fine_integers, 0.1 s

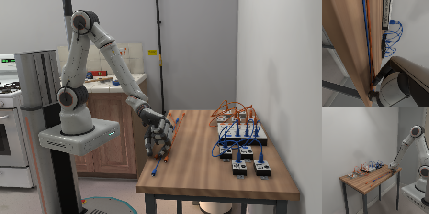R 561 -71 880, 22 -80 -56, 97 24 4, 7, tips 21 47 176, 22 87 178, 9 62 105, -14 57 94, -31 55 85. Base. Camera 1088 -894 1347, -49 83 -28, 87 50 -6
56059,-7100,88038,14070,17618,-7048,652,2110,4660,17631,2190,8718,17757,926,6167,10504,-1410,5660,9402,-3067,5504,8488,0,0,0

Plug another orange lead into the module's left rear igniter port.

55689,-7222,87553,14081,17627,-7039,675,2110,4671,17630,2140,8698,17748,836,6231,10449,-1418,5659,9411,-3036,5508,8497,0,6,1
